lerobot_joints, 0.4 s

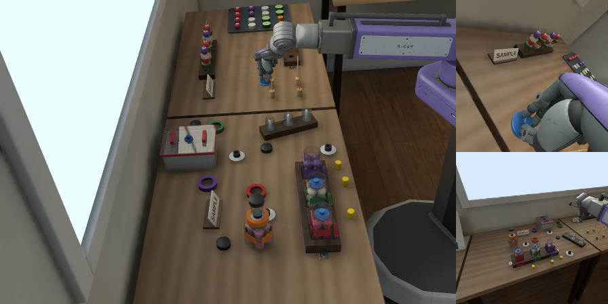R joints 23 95 65 -34 -78 65, 571 -326 151, 0 -1 -100, 6 -100 1, 5, tips 15 37 121, 24 58 122, 6 56 122, -8 29 64, -17 31 56. Torso joints 684. Base. Camera 1130 1054 1071, -21 -74 -64, -93 34 -9
{"j1.pos": 23.3, "j2.pos": 94.9, "j3.pos": 64.9, "j4.pos": -33.6, "j5.pos": -78.2, "j6.pos": 65.5, "grip.pos": 5, "thumb_x.pos": 14.6, "thumb_y.pos": 37.0, "thumb_z.pos": 121.1, "index_x.pos": 23.7, "index_y.pos": 57.8, "index_z.pos": 121.9, "middle_x.pos": 5.9, "middle_y.pos": 56.1, "middle_z.pos": 122.4, "ring_x.pos": -7.6, "ring_y.pos": 29.0, "ring_z.pos": 64.0, "little_x.pos": -16.9, "little_y.pos": 31.3, "little_z.pos": 56.2, "t1.pos": 684.1, "forward.pos": 0.0, "left.pos": 0.0, "turn_left.pos": 0.0}

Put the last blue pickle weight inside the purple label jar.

{"j1.pos": 12.6, "j2.pos": 96.5, "j3.pos": 39.0, "j4.pos": -35.4, "j5.pos": -85.7, "j6.pos": 73.3, "grip.pos": 0, "thumb_x.pos": 15.2, "thumb_y.pos": 49.9, "thumb_z.pos": 116.1, "index_x.pos": 22.2, "index_y.pos": 49.9, "index_z.pos": 118.9, "middle_x.pos": 5.4, "middle_y.pos": 50.1, "middle_z.pos": 119.5, "ring_x.pos": -7.8, "ring_y.pos": 29.0, "ring_z.pos": 63.7, "little_x.pos": -16.5, "little_y.pos": 31.2, "little_z.pos": 56.6, "t1.pos": 684.1, "forward.pos": 0.0, "left.pos": 0.0, "turn_left.pos": 0.0}
